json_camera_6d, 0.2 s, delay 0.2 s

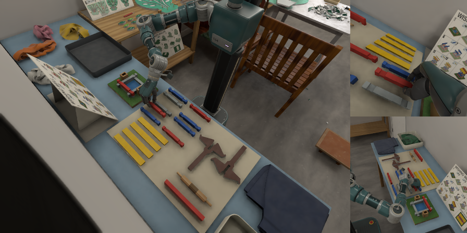R -128 -69 989, 9 68 72, -71 56 -44, 5, tips 15 32 125, 15 60 126, 7 44 72, -10 40 64, -21 39 58. Base. Camera 835, 6 -57 -82
{"arm": {"position": [-0.128, -0.069, 0.989], "rotation": [0.702, 0.470, -0.535, -0.706, 0.558, -0.436], "gripper": 0.005, "thumb": [0.015, 0.032, 0.125], "index": [0.015, 0.060, 0.126], "middle": [0.007, 0.044, 0.072], "ring": [-0.010, 0.040, 0.064], "little": [-0.021, 0.039, 0.058]}, "base": [0.000, 0.000, 0.000]}

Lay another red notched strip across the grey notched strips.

{"arm": {"position": [-0.168, -0.167, 0.994], "rotation": [0.701, 0.463, -0.543, -0.706, 0.556, -0.438], "gripper": 0.000, "thumb": [0.015, 0.035, 0.124], "index": [0.016, 0.057, 0.125], "middle": [0.007, 0.044, 0.072], "ring": [-0.010, 0.041, 0.064], "little": [-0.021, 0.039, 0.059]}, "base": [0.000, 0.000, 0.000]}
